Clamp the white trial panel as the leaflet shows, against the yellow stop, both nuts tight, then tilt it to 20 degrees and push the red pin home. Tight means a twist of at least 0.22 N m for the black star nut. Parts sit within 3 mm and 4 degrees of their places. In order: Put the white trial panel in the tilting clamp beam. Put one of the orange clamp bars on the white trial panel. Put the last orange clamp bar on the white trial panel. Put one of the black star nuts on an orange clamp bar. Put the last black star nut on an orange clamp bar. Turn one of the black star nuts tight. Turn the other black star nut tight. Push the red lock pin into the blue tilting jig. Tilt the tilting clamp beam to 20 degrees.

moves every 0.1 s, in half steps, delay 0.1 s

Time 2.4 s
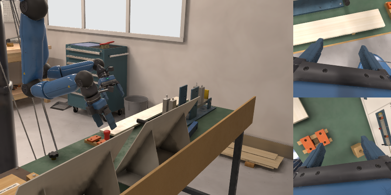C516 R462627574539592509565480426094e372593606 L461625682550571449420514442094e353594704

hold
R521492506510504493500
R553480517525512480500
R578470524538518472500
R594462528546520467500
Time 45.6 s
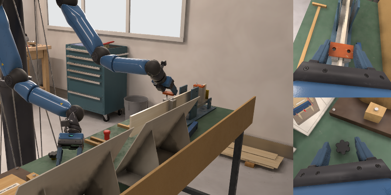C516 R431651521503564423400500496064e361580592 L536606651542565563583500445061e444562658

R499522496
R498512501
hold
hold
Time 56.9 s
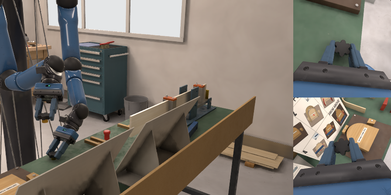C516 R418593503504564424400500495037e353582590 L407652553461564434414500550037e406578659

L506432513
L507422517
L505418511
L501422502
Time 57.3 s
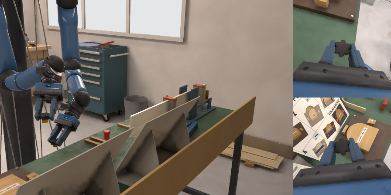C516 R418593503504564424400500495037e353582590 L409638555462564434413500550037e404581666

L499440498
L499458498
L499476498
hold
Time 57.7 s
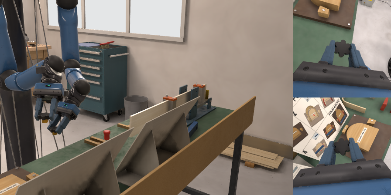C516 R418593503504564424400500495037e353582590 L409626555462564434414500550037e403581669

hold
hold
B500501500
B500505500
B500510500
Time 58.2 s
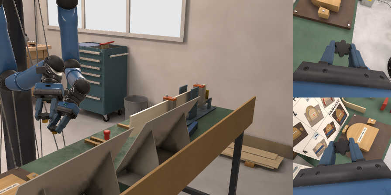C516 R418593504504565424400500495037e353582590 L409626556461564434414500550037e403581669

B500515500
B499520500
B499525500
B499530501
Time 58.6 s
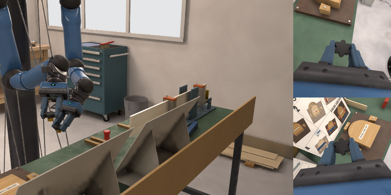C516 R423593511504565424400500495037e358582598 L414626563461564434414500550037e408581676

B500534501
B499539500
B499543500
B499546500
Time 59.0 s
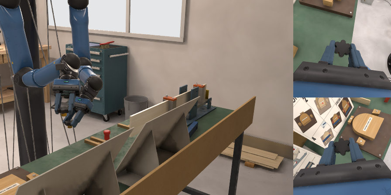C516 R432593525504565424400500495037e367582612 L423626577462564434414500550037e417581691

B499549500
B499553501
B499556501
B499558500
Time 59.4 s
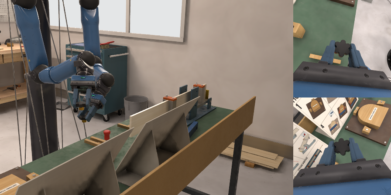C516 R443593542504565424400500495037e376582626 L434626594462564434413500550037e426581705

B498561500
B498563501
B498563501
B499564500
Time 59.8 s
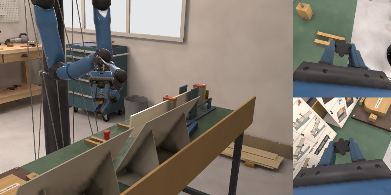C516 R458593566504564424400500495037e391582649 L449626618462564434413500550037e441581728

B499565500
L500500500 B499565501
B498564501
B498564501
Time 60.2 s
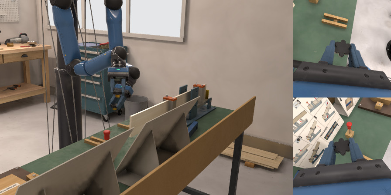C516 R476593593504564424400500495037e410582679 L467626645462564433413500550037e460581759

B499563500
B499561500
B499559501
B499557501
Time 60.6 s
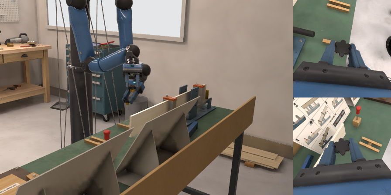C516 R489593614504564424400500495037e421582697 L480626666462564433413500550037e471581776

B499554500
B498551500
B499549501
B499544501
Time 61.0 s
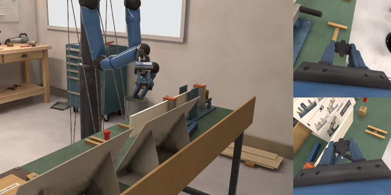C516 R504593637504564424400500494037e438582722 L494626689462564433413500550037e487581802

B499540500
B499536500
B499532500
B499527500
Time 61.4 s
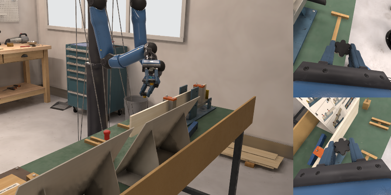C516 R512593649504564424400500494037e445582733 L502626701462564433413500549037e494581813

B500522500
B500517500
B500512500
B500507500
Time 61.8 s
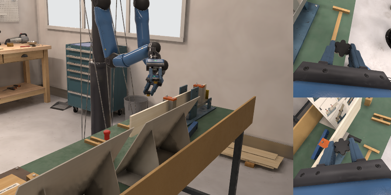C516 R517593658504564424400500494037e451582743 L507626710462564433413500549037e500581822

hold
hold
L526488505
R501500498500502500500 L560476511500502500500
